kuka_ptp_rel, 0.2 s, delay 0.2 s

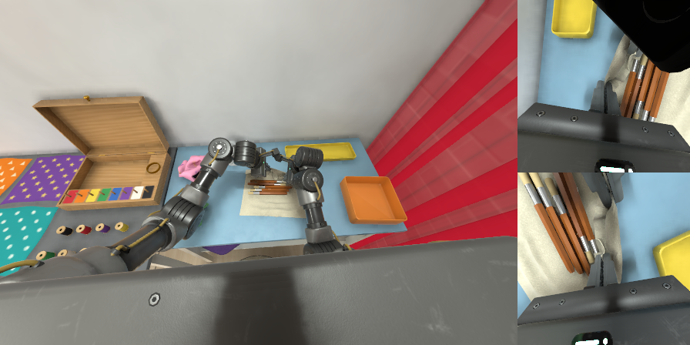R joints 10 -8 -5 105 14 -103 -86, 503 -160 32, 22 20 -96, 96 -22 17, 2. L joints 34 -6 -30 76 -68 -64 5, 546 -81 58, 28 -43 -86, -94 7 -34, 2. Torso joints 766. Base. Head -5 57. Camera 120 -6 688, 54 -5 -84, -9 -100 0

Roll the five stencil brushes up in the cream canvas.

R: PTP_REL {A1 0.04, A2 -0.31, A3 0.77, A4 0.41, A5 -0.48, A6 -0.53, A7 -1.67}
R: GRIP(3.2)
L: PTP_REL {A1 0.29, A2 -0.50, A3 0.87, A4 -0.62, A5 -1.73, A6 -0.34, A7 1.08}
L: GRIP(3.1)
